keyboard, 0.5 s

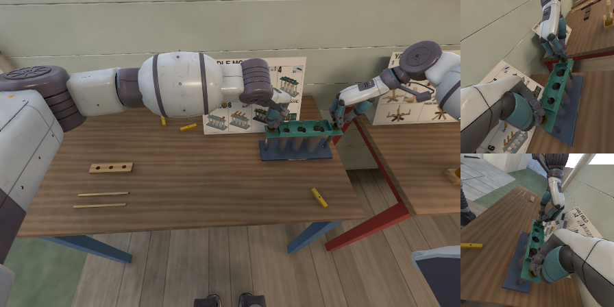R 393 525 507, 1 100 -1, -98 1 18, 0, tips 21 58 150, 34 60 153, 7 60 152. L 148 524 498, 0 100 2, -66 1 -75, 0, tips 21 -54 152, 34 -64 154, 8 -64 154. Base. Head -3 55. Camera 695, 0 82 57, 100 0 0

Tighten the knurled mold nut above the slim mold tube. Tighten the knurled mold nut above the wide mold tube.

R> a1 f1 s1 e36 L> w1 e36
